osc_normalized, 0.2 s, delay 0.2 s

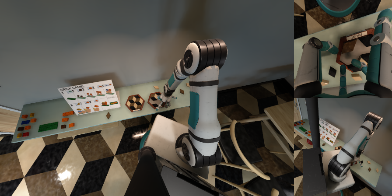R 397 204 61, 0 0 -100, 57 82 0, 48, tips 0 -32 132, 110 -36 132, 19 26 132, -19 26 133, -113 -37 129. Base. Camera -3 213 937, 38 16 -91, 40 -92 0

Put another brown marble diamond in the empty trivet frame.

[0.188, -0.134, 0.022, 0.001, 0.002, -0.359, 0.39, 0.000, 0.000, 0.000, 0.011, -0.004, -0.011, 0.000, 0.000, 0.000, 0.000, 0.000, 0.000, 0.000, 0.000, 0.000, 0.000, 0.000, 0.000]
